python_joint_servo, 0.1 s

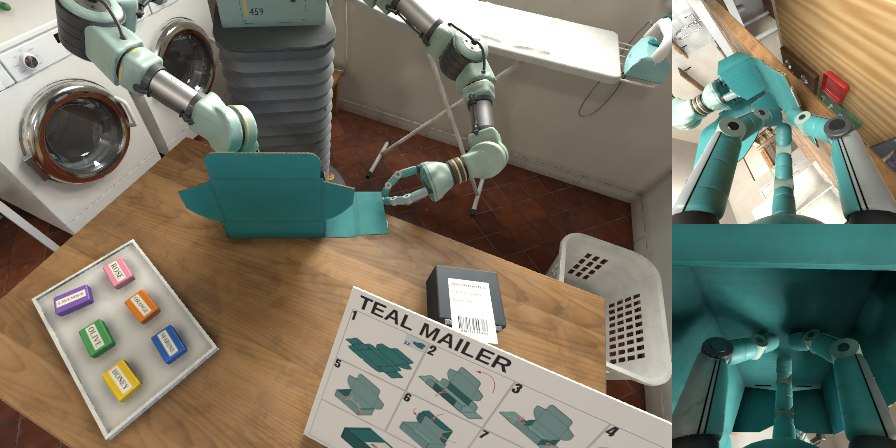R joints 95 19 -117 83 -93 62 77, 557 -51 836, 4 22 -98, -81 58 10, 17, tips 0 -15 143, 12 7 143, -19 11 146. L joints 64 45 -83 53 -53 86 53, 568 225 851, 3 -92 -40, -5 40 -92, 6, tips 0 11 147, 9 -5 146, -10 -6 147. Torso joints 338. Base. Camera 1059 -15 1466, -57 13 -81, 16 99 5
right.servo_j([1.660, 0.331, -2.049, 1.441, -1.620, 1.089, 1.344])
right.gripper.move(0.017)
right.move_thumb(0.000, -0.015, 0.143)
right.move_index(0.012, 0.007, 0.143)
right.move_middle(-0.019, 0.011, 0.146)
left.servo_j([1.123, 0.778, -1.440, 0.931, -0.923, 1.507, 0.919])
left.gripper.move(0.006)
left.move_thumb(0.000, 0.011, 0.147)
left.move_index(0.009, -0.005, 0.146)
left.move_middle(-0.010, -0.006, 0.147)
torso.move(0.338)
base.move(0.000, 0.000, 0.000)

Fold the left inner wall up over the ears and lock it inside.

right.servo_j([1.641, 0.327, -2.050, 1.430, -1.615, 1.084, 1.334])
right.gripper.move(0.027)
right.move_thumb(0.000, -0.022, 0.147)
right.move_index(0.018, 0.011, 0.146)
left.servo_j([0.930, 0.776, -1.335, 0.830, -0.780, 1.548, 0.692])
left.move_index(0.010, -0.006, 0.146)
left.move_middle(-0.009, -0.006, 0.147)
